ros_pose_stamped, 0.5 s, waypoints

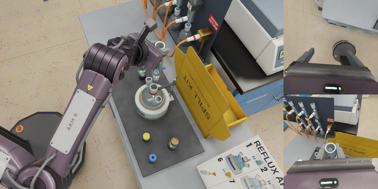R 672 -265 386, 78 22 -59, 27 -96 -1, 31. L 436 341 273, 0 0 -100, 0 -100 0, 110. Camera 390 -617 938, 24 39 -89, 87 -50 1
right_pose: {position: {x: 0.6715, y: -0.2646, z: 0.3856}, orientation: {x: -0.882, y: -0.121, z: -0.451, w: 0.065}}
right_gripper: {position: 0.0313}
left_pose: {position: {x: 0.4361, y: 0.3409, z: 0.2732}, orientation: {x: 1.000, y: 0.000, z: -0.001, w: 0.000}}
left_gripper: {position: 0.1100}

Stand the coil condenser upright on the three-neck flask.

right_pose: {position: {x: 0.6534, y: -0.2828, z: 0.3751}, orientation: {x: -0.882, y: -0.122, z: -0.450, w: 0.065}}
right_gripper: {position: 0.0215}
left_pose: {position: {x: 0.4363, y: 0.3409, z: 0.2731}, orientation: {x: 1.000, y: 0.000, z: 0.000, w: 0.000}}
